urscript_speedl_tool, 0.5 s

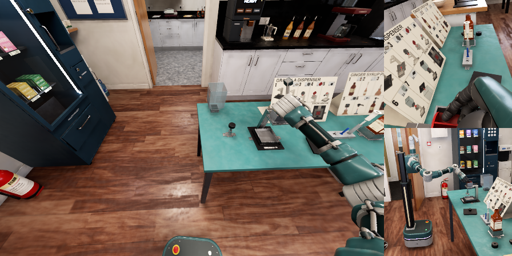R 462 421 520, 5 72 69, 100 1 -8, 3, tips 15 33 124, 16 60 126, 7 43 72, -10 41 64, -22 40 57. Base. Camera 643, 0 73 69, 100 0 0

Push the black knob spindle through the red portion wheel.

speedl(in_tool([0.032, -0.001, -0.083, 0.00, 0.00, 0.00]), a=5)
rq_move(245)
set_thumb([0.000, 0.000, 0.000])
set_index([0.000, 0.000, 0.000])
set_middle([0.000, 0.000, 0.005])
set_ring([0.000, 0.000, 0.005])
set_little([0.000, -0.001, 0.002])
set_base([0.000, 0.000, 0.000])
